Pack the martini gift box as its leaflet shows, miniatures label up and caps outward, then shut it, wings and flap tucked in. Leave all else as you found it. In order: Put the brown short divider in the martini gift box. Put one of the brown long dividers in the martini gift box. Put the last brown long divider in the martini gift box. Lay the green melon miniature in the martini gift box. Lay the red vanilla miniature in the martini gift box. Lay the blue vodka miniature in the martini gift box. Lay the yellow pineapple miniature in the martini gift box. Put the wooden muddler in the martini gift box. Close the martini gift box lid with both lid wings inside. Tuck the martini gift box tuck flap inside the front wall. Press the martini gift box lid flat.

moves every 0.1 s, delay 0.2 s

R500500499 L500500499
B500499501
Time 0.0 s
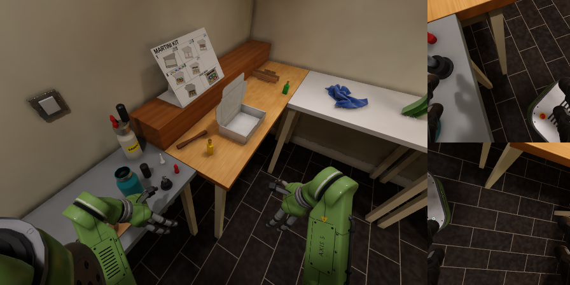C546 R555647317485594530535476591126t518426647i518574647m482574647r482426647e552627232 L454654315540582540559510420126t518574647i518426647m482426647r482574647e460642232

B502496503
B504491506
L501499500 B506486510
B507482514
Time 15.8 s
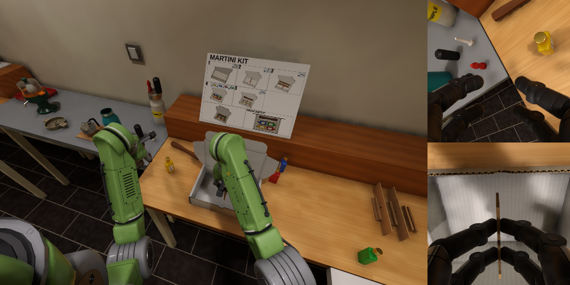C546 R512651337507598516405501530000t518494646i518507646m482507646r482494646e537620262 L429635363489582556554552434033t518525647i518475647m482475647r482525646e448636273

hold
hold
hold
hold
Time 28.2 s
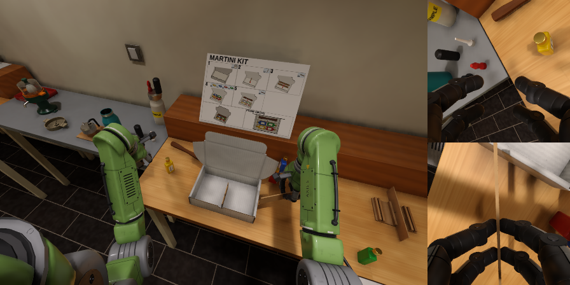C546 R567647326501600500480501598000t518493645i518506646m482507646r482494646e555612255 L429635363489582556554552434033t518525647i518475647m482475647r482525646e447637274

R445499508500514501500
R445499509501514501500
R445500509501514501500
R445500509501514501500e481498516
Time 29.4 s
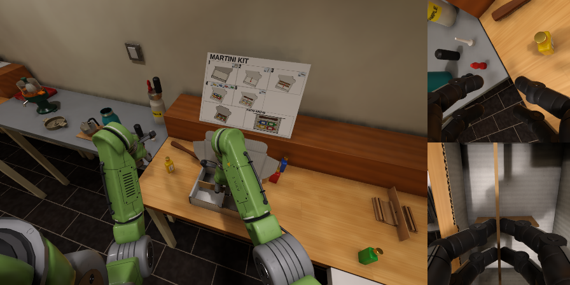C546 R511655336501600499529500596000t518493645i518506646m482507646r482494646e537615267 L429634363489582556554552434033t518525647i518475647m482475647r482525646e448636273

hold
hold
hold
R502500498
hold
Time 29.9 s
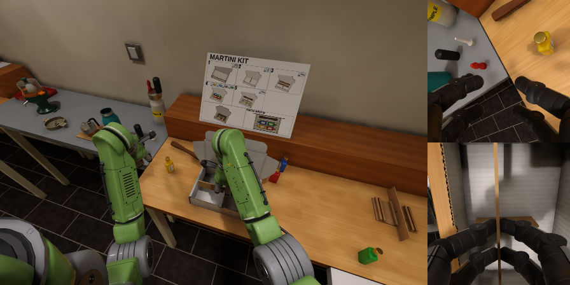C546 R511656336500600500529500596000t518493645i518506646m482507646r482494646e537616267 L429634363489582556554552434033t518525647i518475647m482475647r482525646e448636273

hold
R501499499
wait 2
R502501499
R502503499500501500500
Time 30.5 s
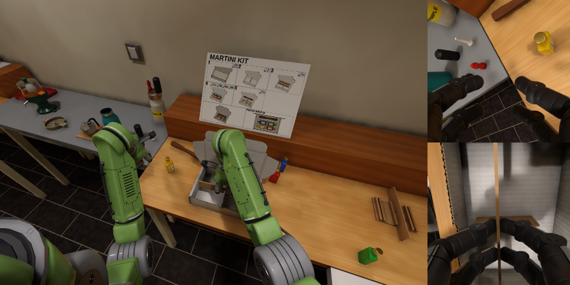C546 R511656336500600500529500596000t518493645i518506646m482507646r482494646e537616267 L429634363489582556554552434033t518525647i518475647m482475647r482525646e448636273

R502505499
R501507499
R501510499
R501511499
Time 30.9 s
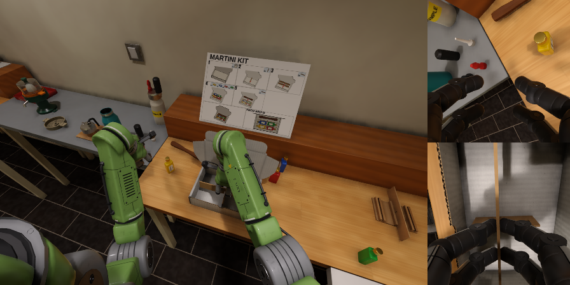C546 R511658336500600500530500595000t518493645i518507646m482507646r482494646e537617267 L429634363489582556554552434033t518525647i518475647m482475647r482525646e448636273

R501512498
R500513498
R501513499
R501513499
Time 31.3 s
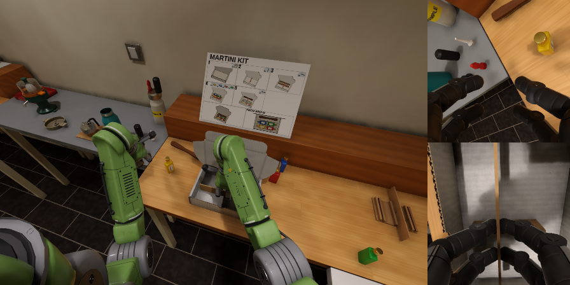C546 R511663336500600500530500595000t518493645i518506646m482507646r482494646e538620266 L429634363489582556554552434033t518525647i518475647m482475647r482525646e448636273

R501510499
R500507499
R500503499
hold
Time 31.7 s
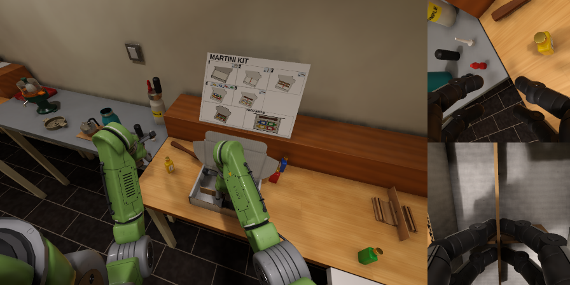C546 R511668336500600500530500595000t518493645i518506646m482507646r482494646e538623266 L429634363489582556554552434033t518525647i518475647m482475647r482525646e448636273

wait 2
Rt500507497i500488495m500488495r500512495
Rt500501500i500499500m500499500r500501500
Rt500499500i500501500m500501500r500499500
Rt500499500i500501500m500501500r500499500
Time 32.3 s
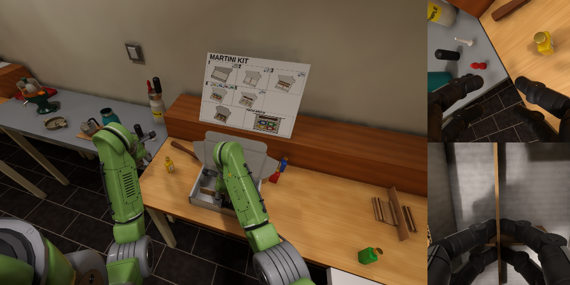C546 R511669336500600500530500595000t518493646i518507646m482507646r482493646e538624266 L429634363489582556554552434033t518525647i518475647m482475647r482525646e448636273

Rt500498499i500502499m500502499r500498499
Rt500497499i500502499m500502499r500498499
Rt500493500i500507500m500507500r500493500
Rt500494501
hold
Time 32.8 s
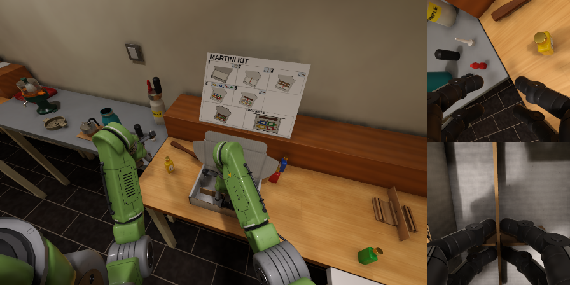C546 R511669336500600500530500595004t518489645i518510646m482510646r482490646e538624266 L429634363489582556554552434033t518525647i518475647m482475647r482525646e448636273

hold
R501492499
R501479499
R505465498500498500500
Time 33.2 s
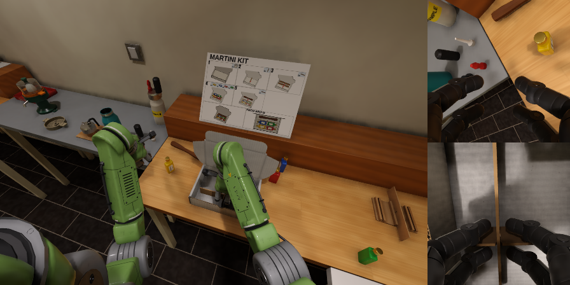C546 R511669336500600500530500595015t518484646i518516646m482516647r482484647e538624266 L429634363489582556554552434033t518525647i518475647m482475647r482525646e448636273

R511456496500494500500
R523459494500491500500
R538473492499488500500e515475489 Le500501501
R550488490499487500500e520482484 Le500502501
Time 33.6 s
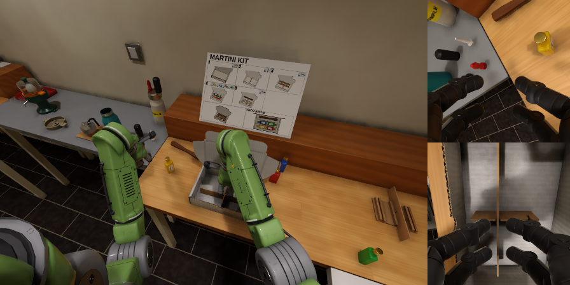C546 R513656335500600500526500596015t518484646i518516646m482516647r482484647e538617266 L429635363489582556554552434033t518525647i518475647m482475647r482525646e448636273

R555496488499487500500 L501498499500500501500
R556500488499487499500
R555500489500487499500e516502488
R555500489500487499500e515506490 Le500498499
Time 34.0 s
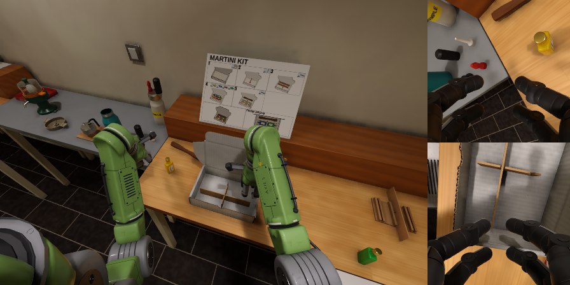C546 R534649332499600500507500600015t518484646i518516646m482516647r482484647e546611260 L429635363488582556554553434033t518525647i518475647m482475647r482525646e448638274

R555500488499487499500e514504493
R555500488499487499500e513502495
R555501488499487499500
R555500489500487499500
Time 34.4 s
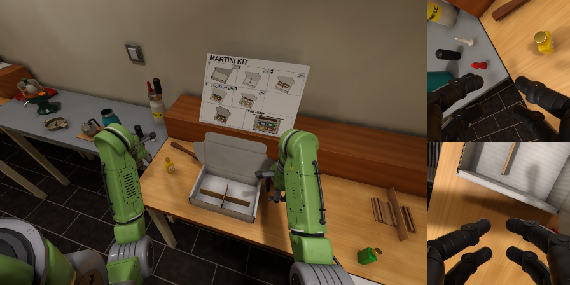C546 R554649328499600500490500600015t518484646i518516646m482516647r482484647e552612255 L429635363488582556554553434033t518525647i518475647m482475647r482525646e448637273

R555500488500487499500
R554500488500488499500e515500502
R555500488500487499500e516501504
R554500489500487499500e517499506
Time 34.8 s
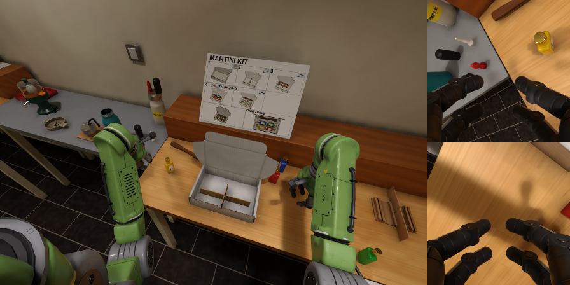C546 R580649323499600500470500595015t518484646i518516646m482516647r482484647e558611253 L429635363488582556554553434033t518525647i518475647m482475647r482525646e447637274

R554499489500487499500
R554500488500487499500
R554500488500487499500
R554499488500488499500
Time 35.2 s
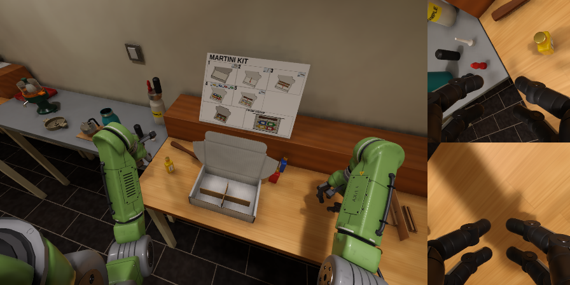C546 R603649319499600500452499588015t518484646i518516646m482516647r482484647e565610255 L429634363488582556554553434033t518525647i518475647m482475647r482525646e447637274

R554499489500488499500
R554499489500487499500e527488508 L500500499
R554499489500487499500e529487508
R554499489500487499500e530488507
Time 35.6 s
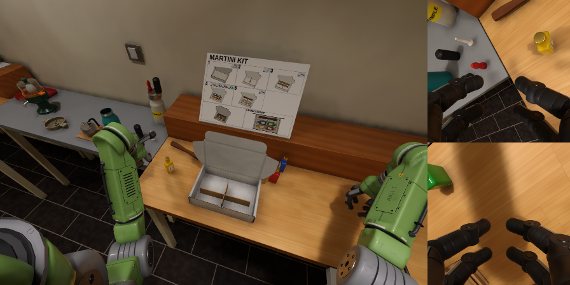C546 R626649315499600500437500578015t518484646i518516646m482516647r482484647e575607258 L429635363488582556554553434033t518525647i518475647m482475647r482525646e447637274

R553500488501488499500e532489507
R554499489501488499500e533488507
R554499489501487498500e536488507
R552499496501487498500e537485511
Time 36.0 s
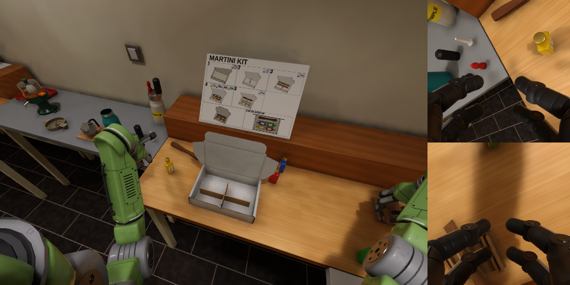C546 R645650311499600500425499566015t518484646i518516646m482516647r482484647e589602262 L429635363488582556554553434033t518525647i518475647m482475647r482525646e447637273

R550499508500487499500e539480517 Le500498500
R540503522500487499500e536482523 Le500496499
R527511534501488498500e528486527 Le500497499
R513518532501490498500
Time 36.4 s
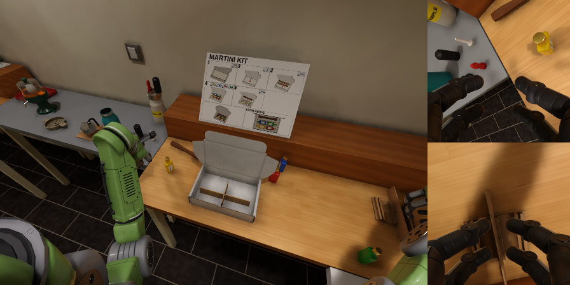C546 R670649311498600499413499549015t518484646i518516646m482516647r482484647e605593267 L429634363488582556554553434033t518525647i518475647m482475647r482525646e447637274

R504519519502494498500
R500515506502497498500
R498508501
hold
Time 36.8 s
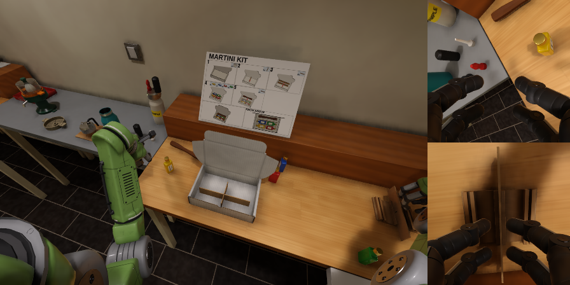C546 R675656320499600499407499538015t518484646i518516646m482516647r482484647e613587275 L429634362488582556554553434033t518525647i518475647m482475647r482525646e447635273

hold
hold
hold
hold
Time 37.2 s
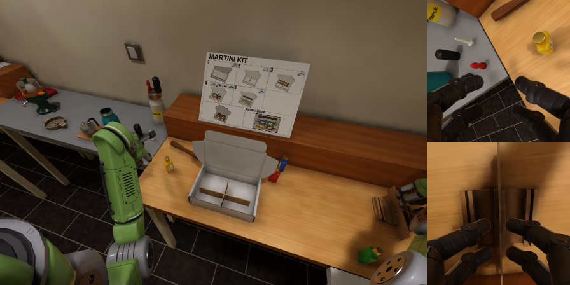C546 R675658321500600500407500537015t518484646i518516646m482516647r482484647e613589276 L429634363488582556554553434033t518525647i518475647m482475647r482525646e447636273

R497497499
hold
R497498499
hold
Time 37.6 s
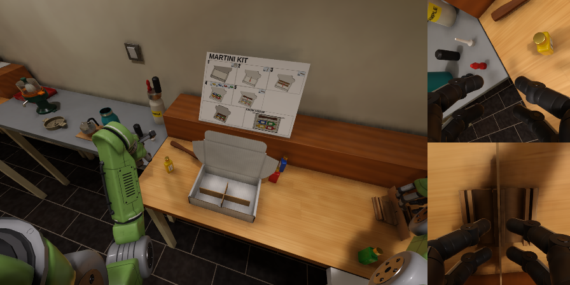C546 R675657321500600500407500537015t518484646i518516646m482516647r482484647e613590275 L429634363488582556554553434033t518525647i518475647m482475647r482525646e447636273

hold
R499504499
R499510499
R498517499
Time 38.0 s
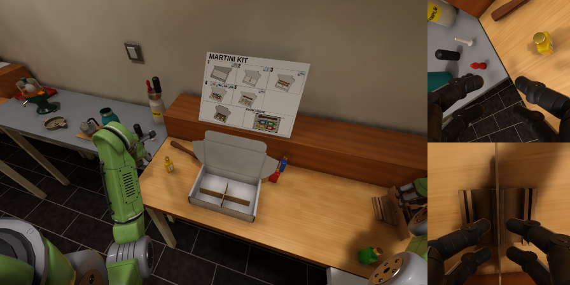C546 R675657321500600500407500537015t518484646i518516646m482516647r482484647e613590275 L429634363488582556554553434033t518525647i518475647m482475647r482525646e447636273

R498519500
R498517500
R499511499
hold
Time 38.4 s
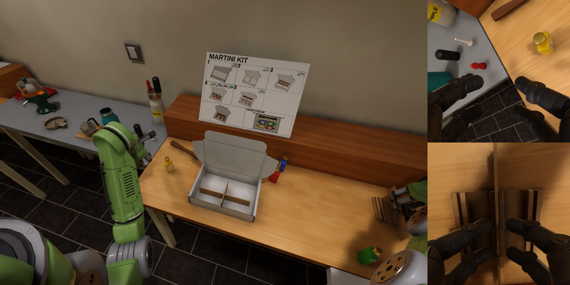C546 R675665322500600500407500537015t518484646i518516646m482516647r482484647e613592276 L429634363488582556554553434033t518525647i518475647m482475647r482525646e447636273

hold
hold
hold
hold
R499499498
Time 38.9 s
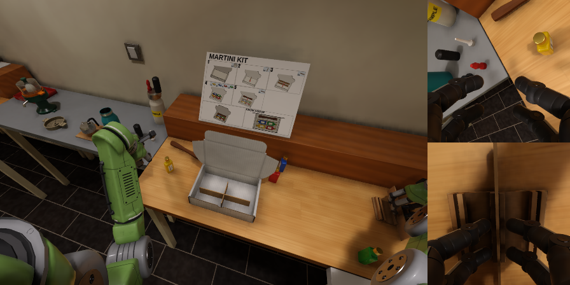C546 R675667322500600500407500537015t518484646i518516646m482516647r482484647e613593276 L429634363488582556554553434033t518525647i518475647m482475647r482525646e447636273

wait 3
Rt500505500i500495500m500495500r500505500
hold
Rt500505500m500495500r500505500
Rt500505500i500495500m500495500r500505500
